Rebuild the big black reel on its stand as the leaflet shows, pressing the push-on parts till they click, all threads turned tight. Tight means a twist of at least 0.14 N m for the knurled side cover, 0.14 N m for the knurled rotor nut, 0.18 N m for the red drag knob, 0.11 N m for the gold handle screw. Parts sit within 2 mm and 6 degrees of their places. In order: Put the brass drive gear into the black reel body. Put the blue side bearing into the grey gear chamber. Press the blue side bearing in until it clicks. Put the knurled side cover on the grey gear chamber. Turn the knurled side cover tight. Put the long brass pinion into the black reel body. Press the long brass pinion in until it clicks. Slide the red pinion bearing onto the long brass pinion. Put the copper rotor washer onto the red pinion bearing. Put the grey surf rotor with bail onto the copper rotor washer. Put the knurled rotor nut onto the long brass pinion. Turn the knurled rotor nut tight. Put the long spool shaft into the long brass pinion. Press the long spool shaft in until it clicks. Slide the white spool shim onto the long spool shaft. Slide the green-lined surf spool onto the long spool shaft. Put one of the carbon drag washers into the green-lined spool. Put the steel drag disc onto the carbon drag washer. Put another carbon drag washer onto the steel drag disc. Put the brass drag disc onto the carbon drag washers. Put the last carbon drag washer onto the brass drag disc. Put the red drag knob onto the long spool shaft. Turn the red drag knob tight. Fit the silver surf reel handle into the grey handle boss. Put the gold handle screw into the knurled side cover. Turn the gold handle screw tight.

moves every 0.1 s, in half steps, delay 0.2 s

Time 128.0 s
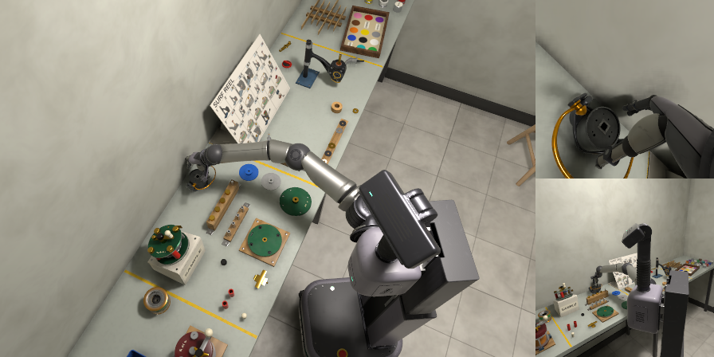C560 R433861470500600500414500551079t513493604i520585606m505585605r492534556e526801447

hold
R498500486500498500500e502508501
R494504477
R494514477500496500500
R496522482
R498528490
R500526496
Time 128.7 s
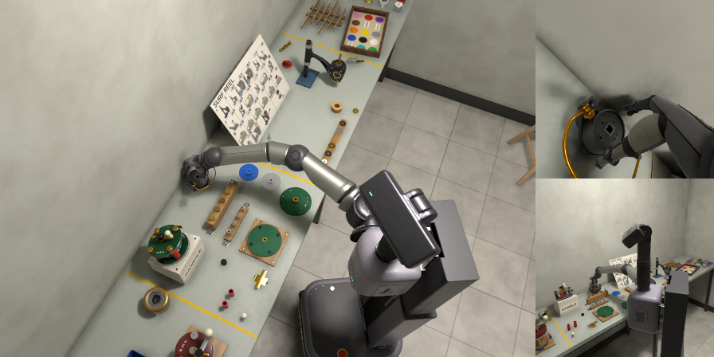C560 R432862467500600500413500550079t513493604i520585606m505585605r492534556e526802447

R501518498
hold
hold
hold
Rt500504500i500499500m500496500
